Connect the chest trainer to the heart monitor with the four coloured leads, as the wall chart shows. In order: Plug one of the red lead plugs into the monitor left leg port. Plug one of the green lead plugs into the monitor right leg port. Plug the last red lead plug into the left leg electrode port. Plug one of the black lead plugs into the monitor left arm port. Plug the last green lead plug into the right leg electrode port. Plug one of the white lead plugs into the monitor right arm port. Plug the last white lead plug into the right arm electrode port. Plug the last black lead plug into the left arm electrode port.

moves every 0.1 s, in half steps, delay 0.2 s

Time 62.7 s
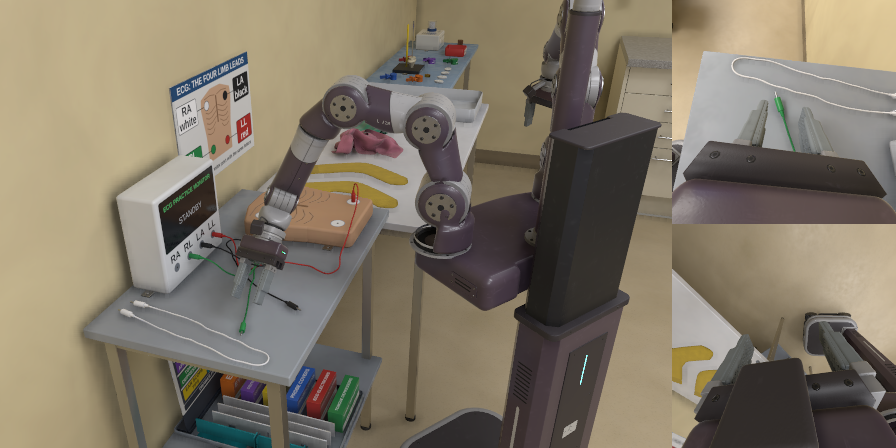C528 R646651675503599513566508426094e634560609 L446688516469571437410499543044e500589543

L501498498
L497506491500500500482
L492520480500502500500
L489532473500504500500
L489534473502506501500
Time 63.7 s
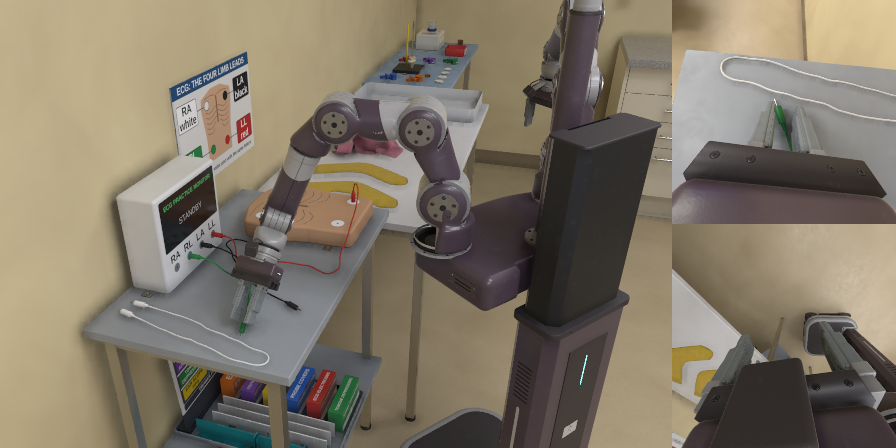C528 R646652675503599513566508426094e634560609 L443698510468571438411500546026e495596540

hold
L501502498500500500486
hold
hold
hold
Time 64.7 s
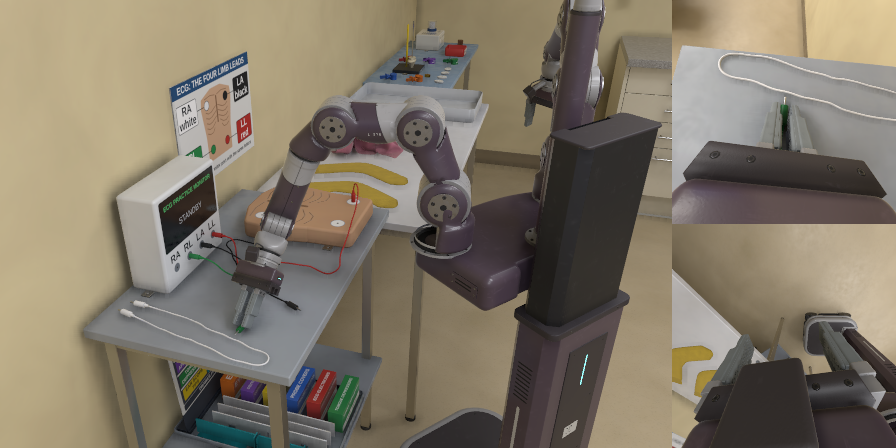C528 R646652675503599513566508426094e634560609 L443698510467571437411500546014e495597540

L503498502
L505498503
hold
L503500499500500500485
hold
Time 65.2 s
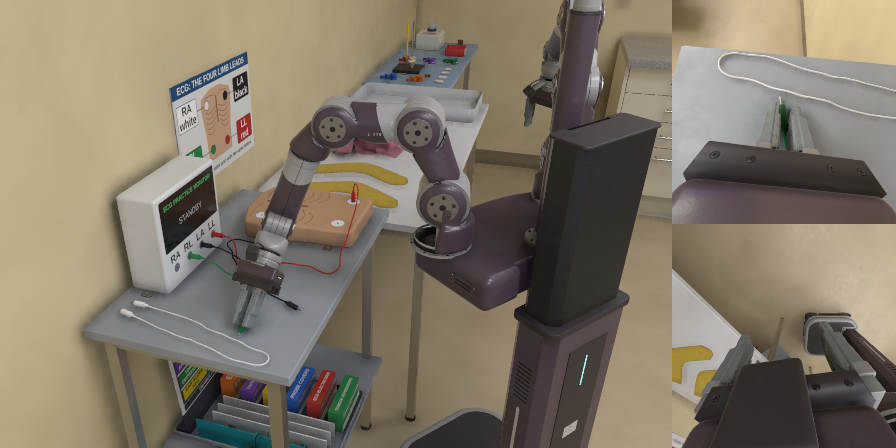C528 R646652675503599513566508426094e634560609 L444698511467571437411500546016e496597540

hold
hold
L502488501499504497500
L502468504497512493500
L503450517491528484500
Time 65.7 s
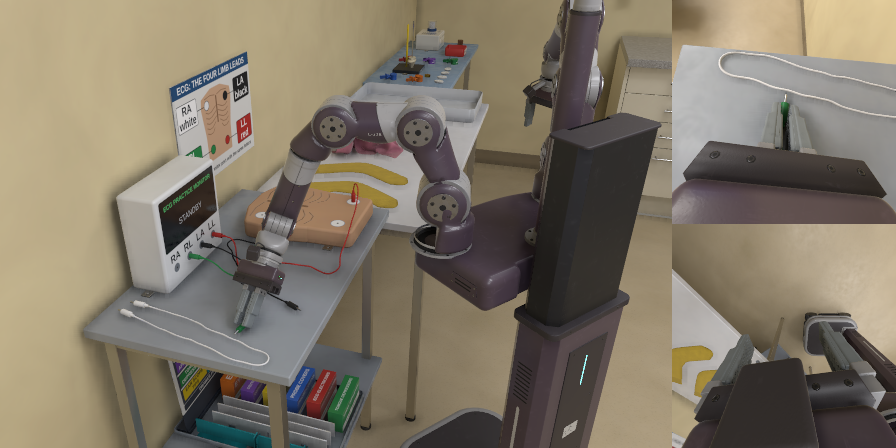C528 R646652675503599513566508426094e634560609 L444698511467571437412501547011e496596540

L510444536483546474500
L515446553478558468500
L519452565474562463500
L522458572472564462500
L525464577471566464500
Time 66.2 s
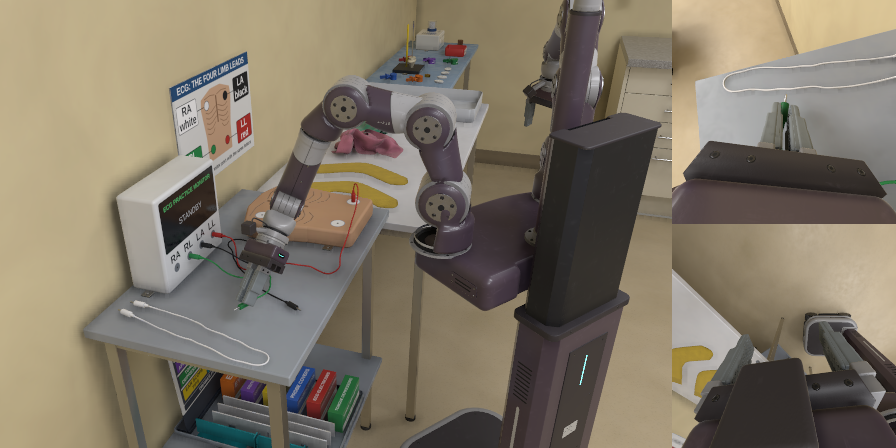C528 R646652675503599513566508426094e634560609 L446686520459570442437524574011e504584544

L529468579472564467500
L530470580471564468500
L532472582469566467500
L535476581466564468500
L535478581465564469500
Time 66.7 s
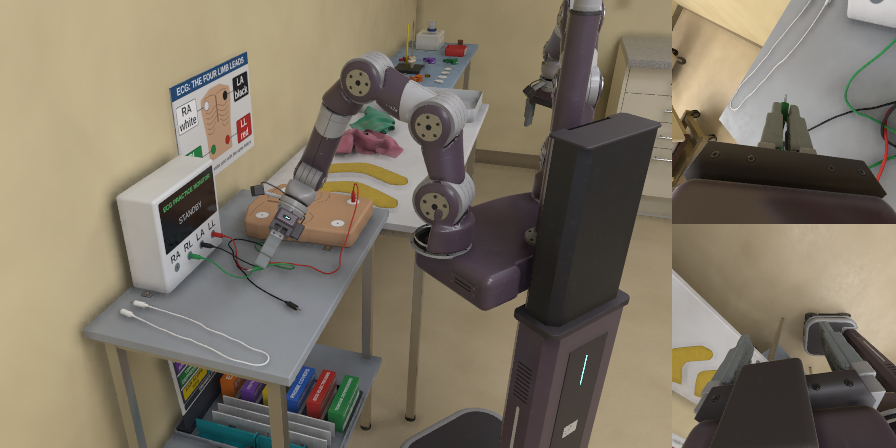C528 R646652675503599513566508426094e634560609 L453676542448570450500558581011e514576553

L538478580467564471500
L542480578466562472500
L543482577463564473500
L543484577462564474500
L545484576461564476500
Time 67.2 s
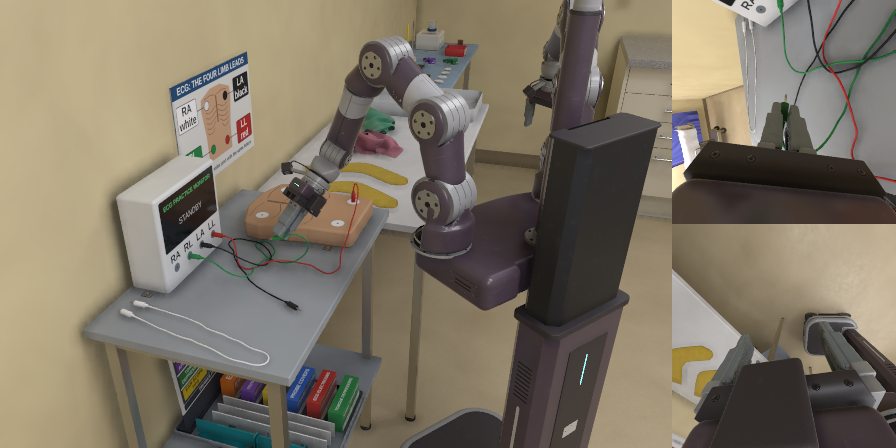C528 R646652675503599513566508426094e634560609 L464671563441570460556572542011e523571560

L549486574461562476500
L550488572460562478500
L552490570458564479500
L551494568458564479500
L553496564457564481500
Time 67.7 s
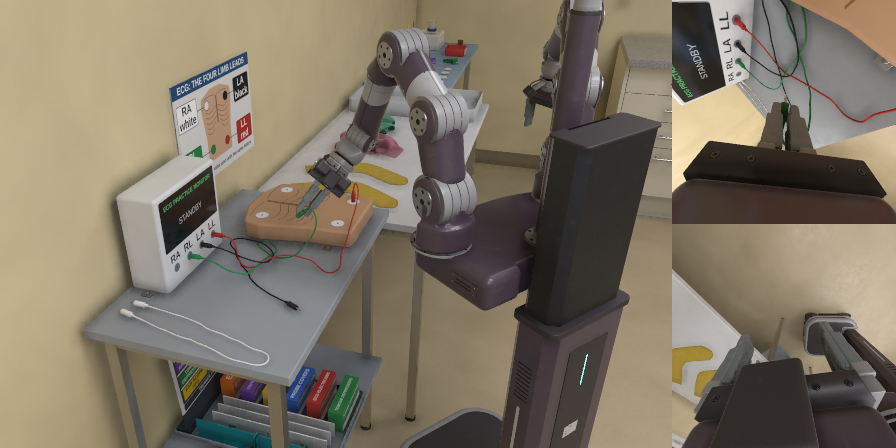C528 R646652675503599513566508426094e634560609 L476667584435570470576560475011e532569567

L555498561456566483500
L554504556455566484500
L553512550454564486500
L545524540457560488500
L534538528461556491500
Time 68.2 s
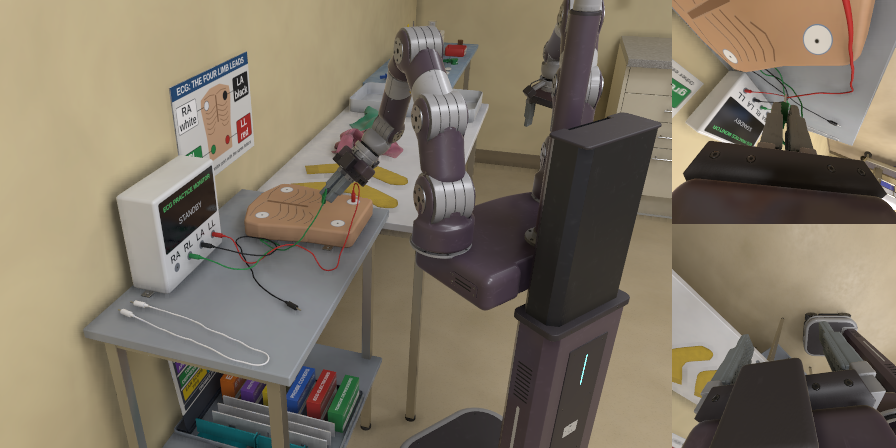C528 R646652675503599513566508426094e634560609 L491667600431570481549526417011e540570573

L521544516471540493500
L508540506488518497500
L501530498
hold
hold
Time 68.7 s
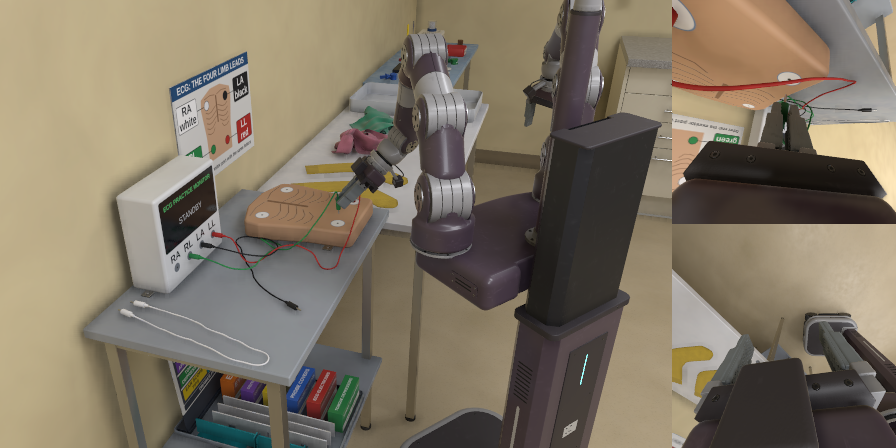C528 R646652675503599513566508426094e634560609 L497677606430570487518500402011e542576581

hold
hold
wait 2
L498498499
hold
hold
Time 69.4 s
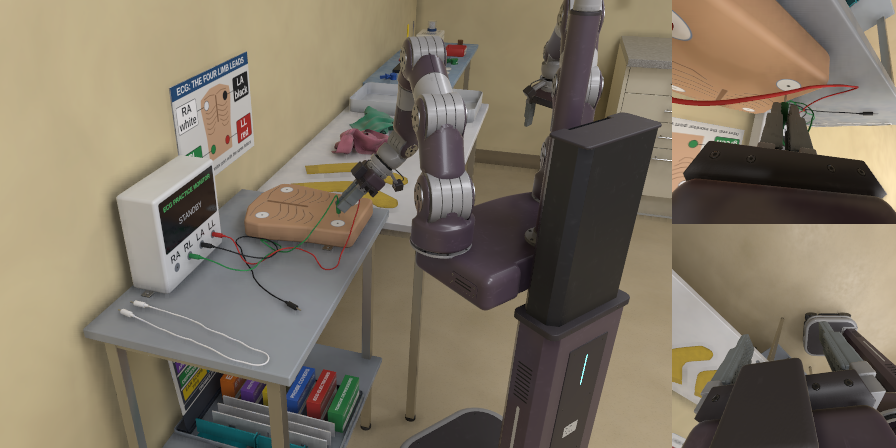C528 R646652675503599513566508426094e634560609 L497677606430570487518501402011e542576581

hold
L499506494
L498512492
L497516493
L498516496
L499512497
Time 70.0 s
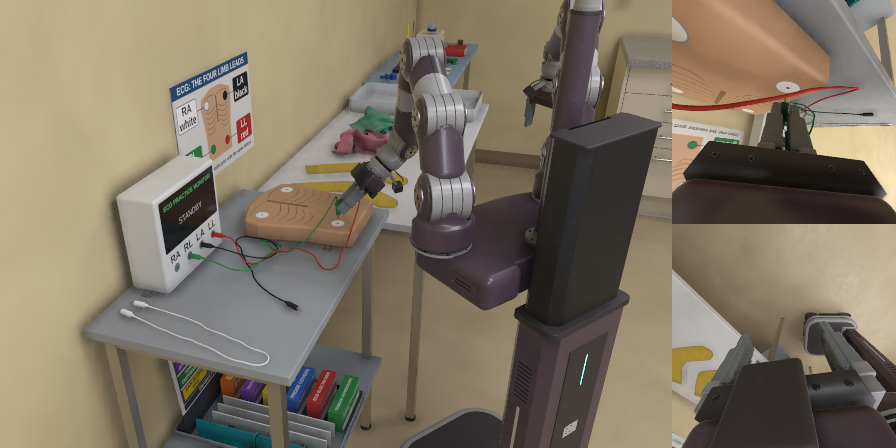C528 R646652675503599513566508426094e634560609 L497679606430570487518501402011e541578582

L501510496
L501506496
L501506498
L501504498
hold
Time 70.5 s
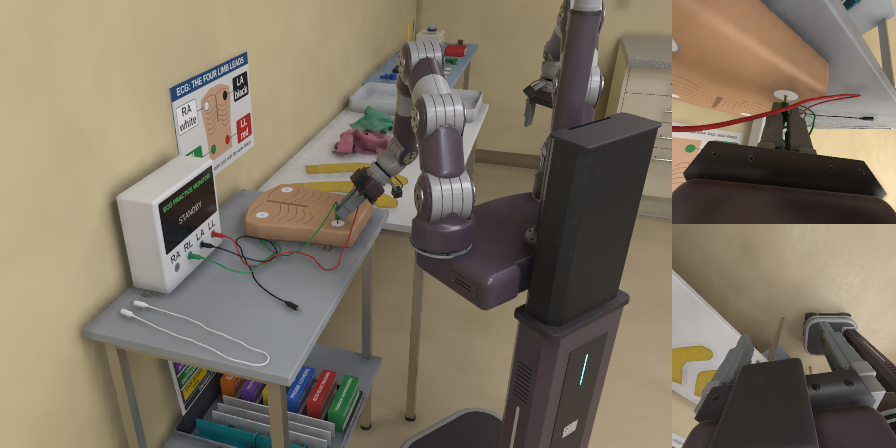C528 R646652675503599513566508426094e634560609 L496682606430570487518501402011e541579583

hold
L499510497
L499518497
L499522497
L499526497
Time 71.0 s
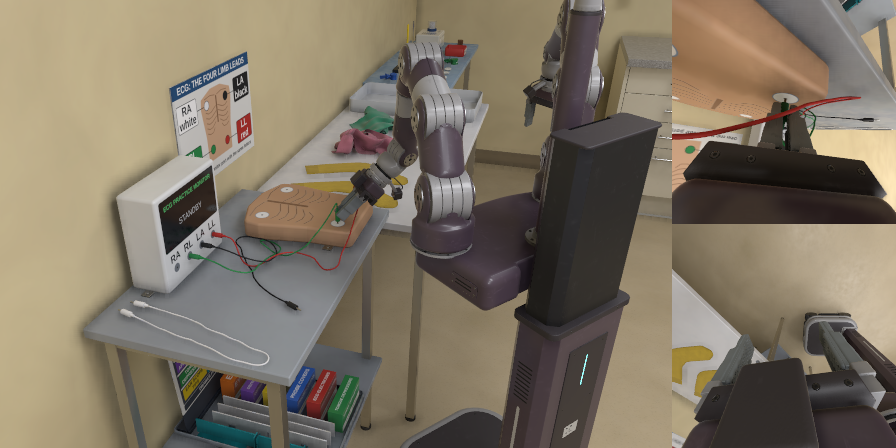C528 R646652675502599513566508426094e634560609 L496684606429570487518501402011e541581584

L498522496
L498516496
hold
L498514496499500494500
hold
hold
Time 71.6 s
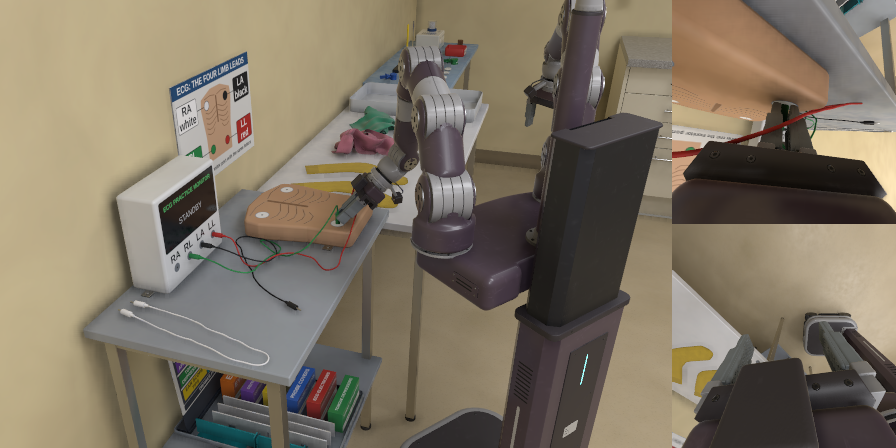C528 R647652675502599513566508426094e634560609 L497686606429569487518501402011e541582586

L498506496
L499502497
L499498497
L499496497
hold
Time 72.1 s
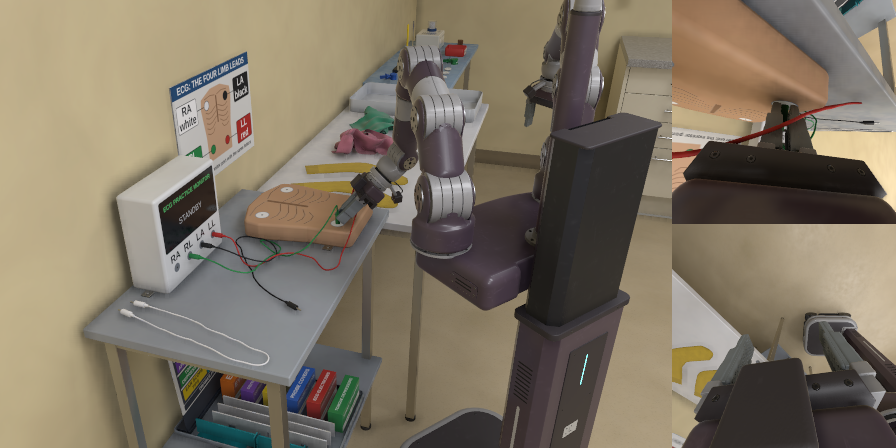C528 R646652675503599513566508426094e634560609 L496686606430570487518500402011e541582585

hold
L499496497500500500515
hold
hold
hold
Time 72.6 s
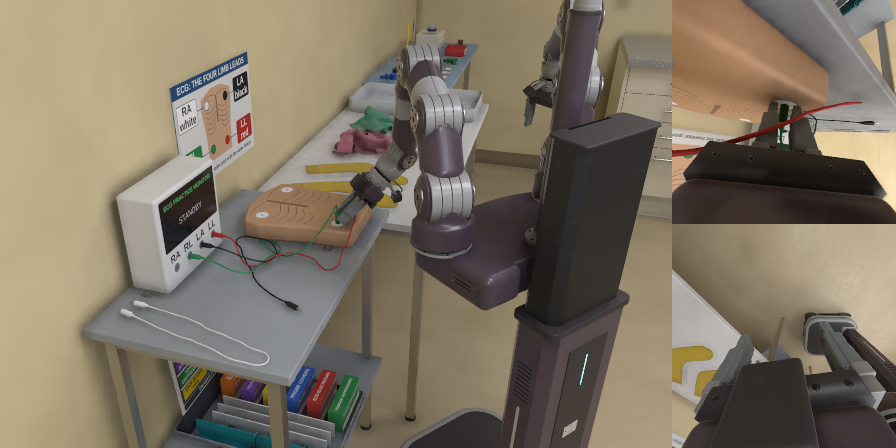C528 R646652675503599513566508426094e634560609 L496685606431571487518500402026e541581585

L510490499
L525474502
L544454506
L560438507
L547428495508492498500
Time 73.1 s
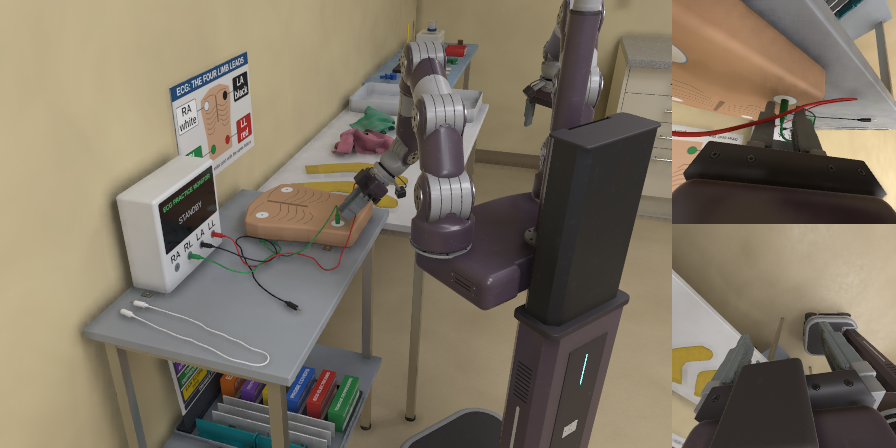C528 R646652675503599513566508426094e634560609 L502680607430571487518500402026e545578582

L512422474521480497500
L471432450531470494500
L441452430533464493500
L425474418535464494500
L421488416537464496500
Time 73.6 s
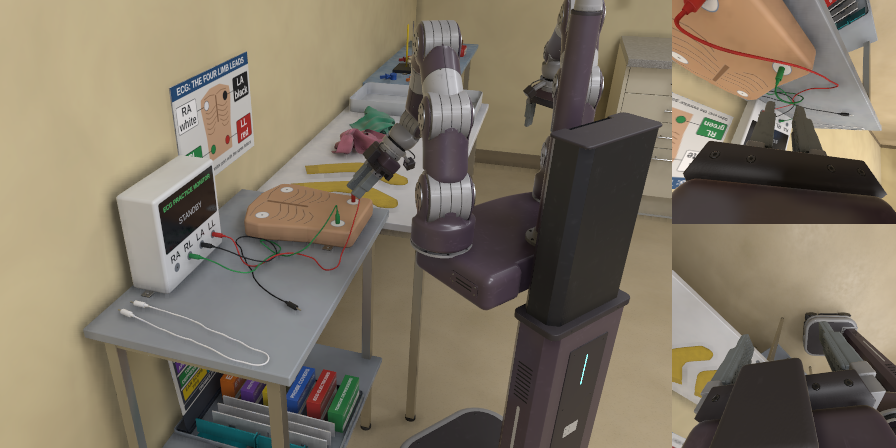C528 R646652675502599513566508426094e634560609 L502663598435575490536519409026e544564563

L420496418534464496518
L417500418534464496500
L416504420533466498500
L416506425534466499500
L413510425534464499500
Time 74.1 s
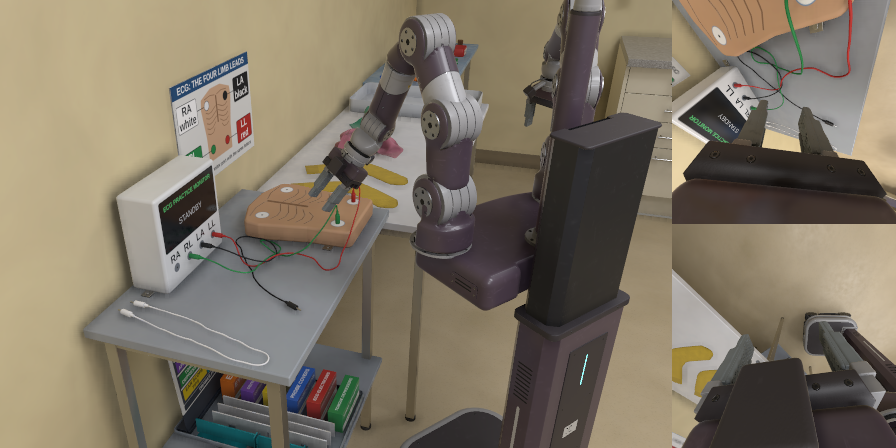C528 R646652675502599513566508426094e634560609 L480662577441581495563542435044e537560546

L412510427534464499500
L411512431534462499500
L410514433536462497500
L407516433537462498500
L406516432537460498500
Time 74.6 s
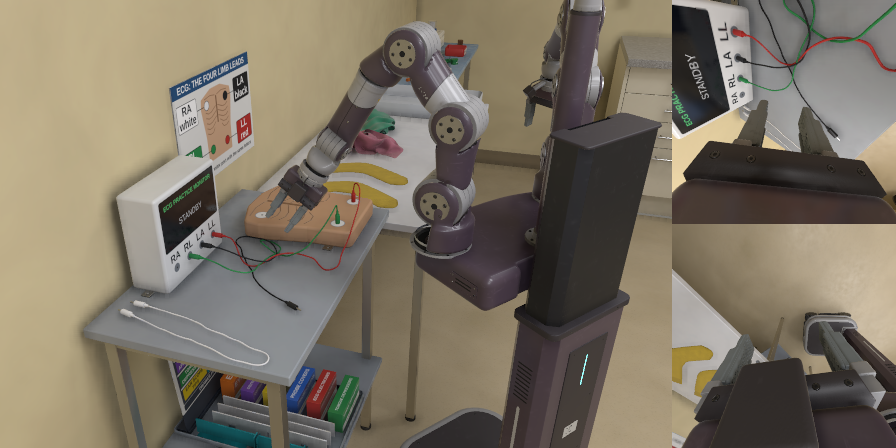C528 R646652675502599513566508426094e634560609 L456666559444583503580555476044e528564539

L405516437537460498500
L403518440539460499500
L401520446539458499500
L400520448542458499500
L400520452542458499500
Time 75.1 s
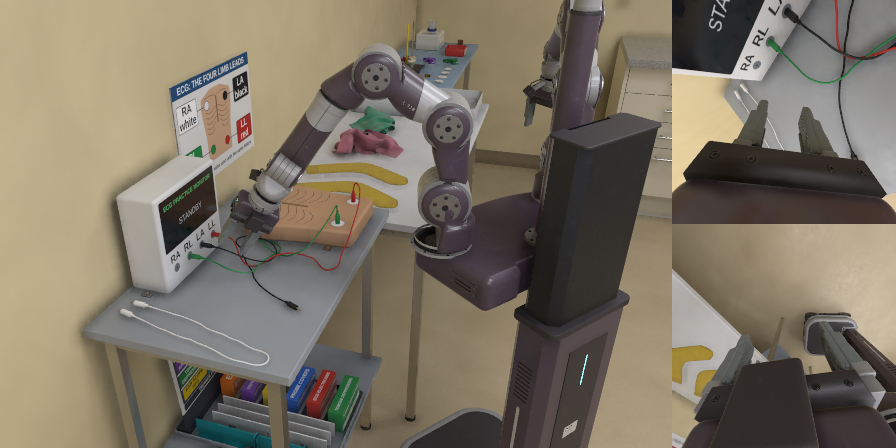C528 R646652675502599513566508426094e634560609 L430671543444582512581552526044e510573532

L399520457544456498500
L400524462546456499500
L404526467544456498500
L411526474545458497500
L420528483545460497500
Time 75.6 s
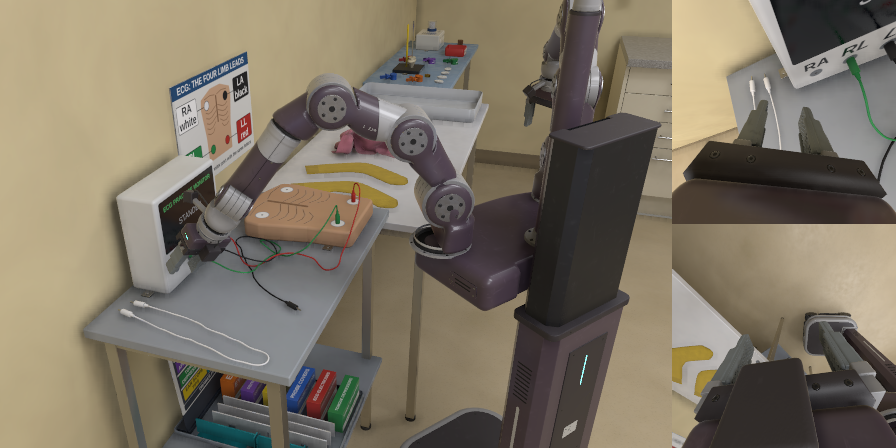C528 R646651675503599513566508426094e634560609 L404679533440577521563529572044e489586524

L436528491540466498500
L453532498530472498500
L473526501522482500500
L489510502
L498500499502496501500
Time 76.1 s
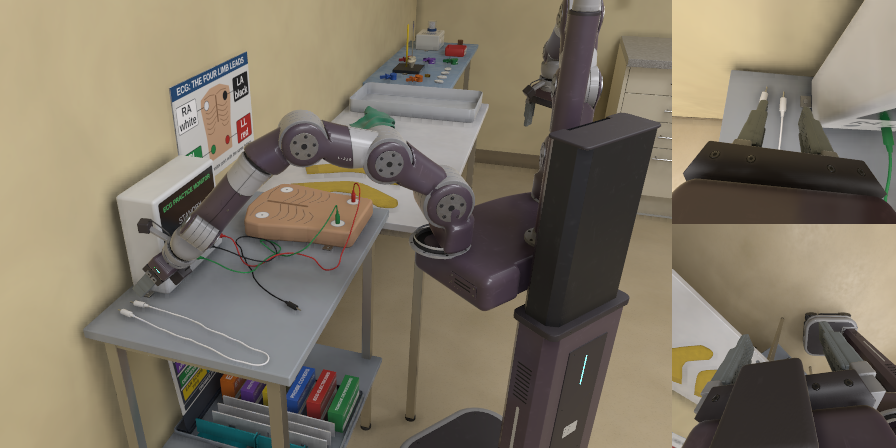C528 R646651674503599513566508426094e634560609 L389687531436572527540501592044e478600520

hold
hold
L491512506501504503482
L483528511501508503500
L482536512500508500500
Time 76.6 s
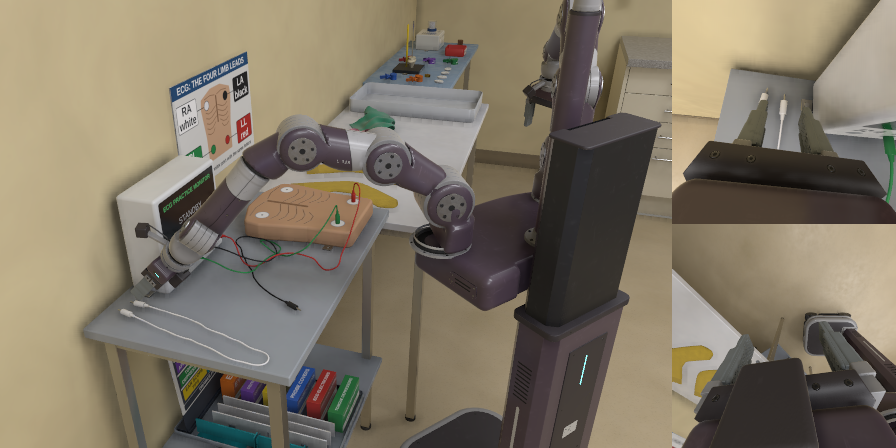C528 R646651675503599513566508426094e634560609 L388688531435571528539500592036e478602521

L484532509500508500500
L491526506
L496520502
L500516500
L501512498
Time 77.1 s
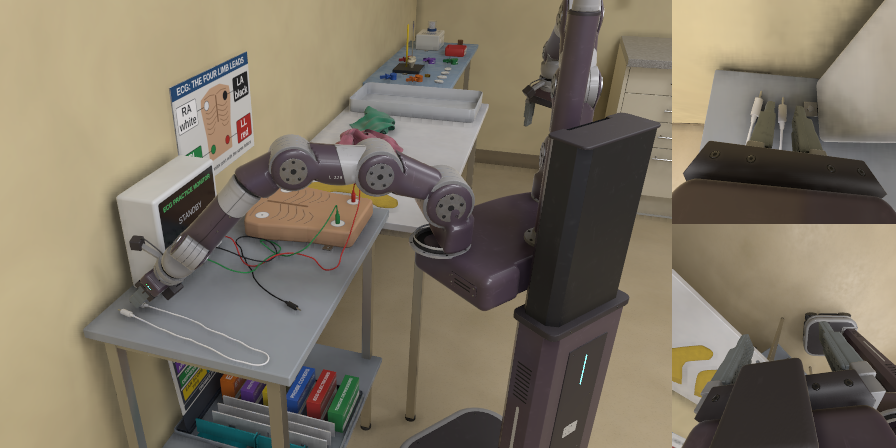C528 R646651675503599513566508426094e634560609 L384697534437571531544500590026e474611521

hold
L503500499
hold
hold
L503500499500500500474
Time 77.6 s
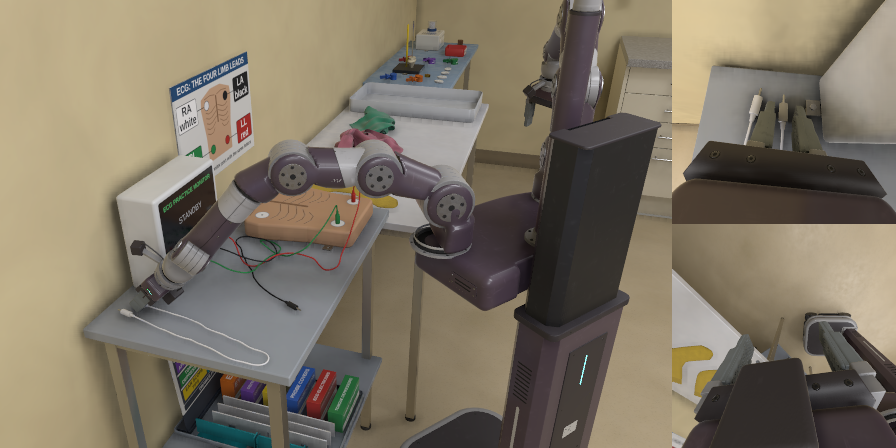C528 R646651675503599513566508426094e634560609 L384699534436571531544500590026e473613521

hold
hold
hold
L503486499
L506464499
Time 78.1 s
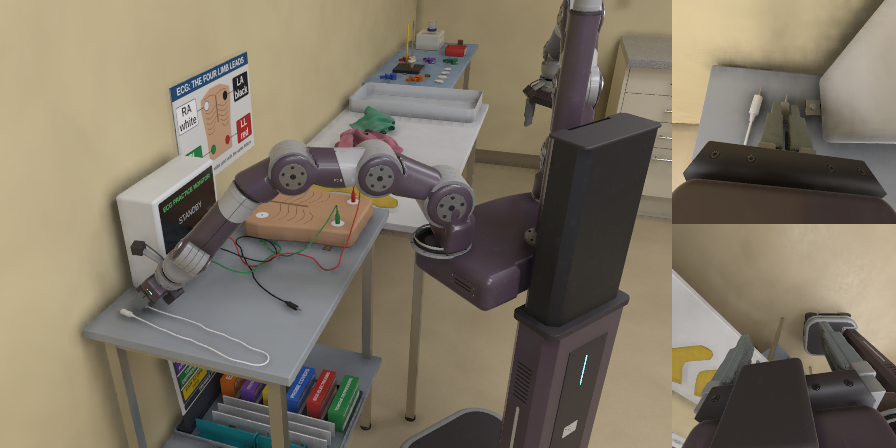C528 R646651675503599513566508426094e634560609 L384699534436570531544500590011e473613521

L519440496503500502500
L545428494505502503500
L573432496505504503500
L598452501508502503500
L609476513509500504500
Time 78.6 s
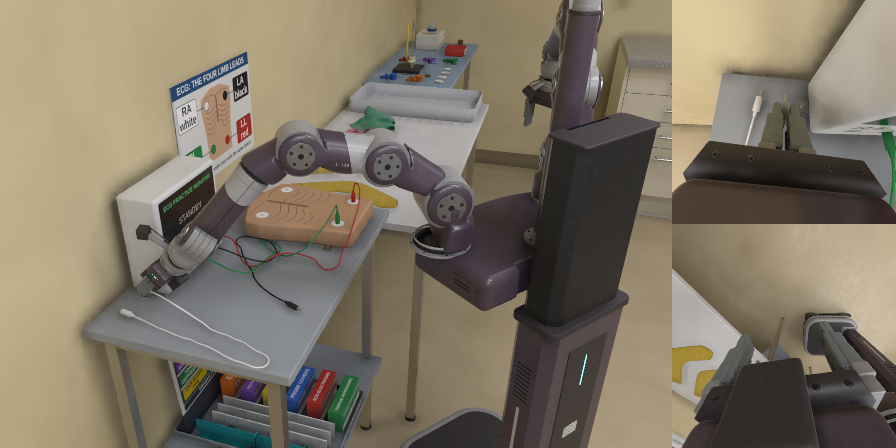C528 R646651674503599513566508426094e634560609 L395684533435568534545499589011e481598520

L610498526507498504500
L596514543502494501500
L572522558497488498500
L535524559493486493500
L493520553489488491500
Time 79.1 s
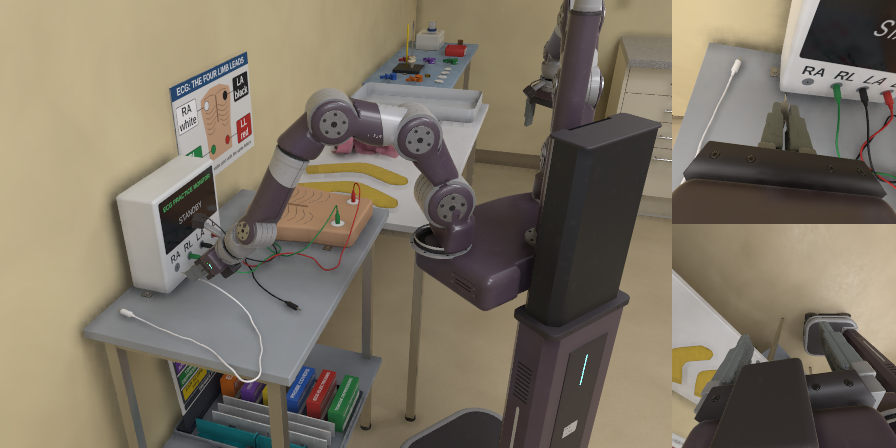C528 R646651674503599513566508426094e634560609 L418685541431565532540497592011e494588525

L468510541493492493500
L463502526498496496500
L473498511
hold
hold
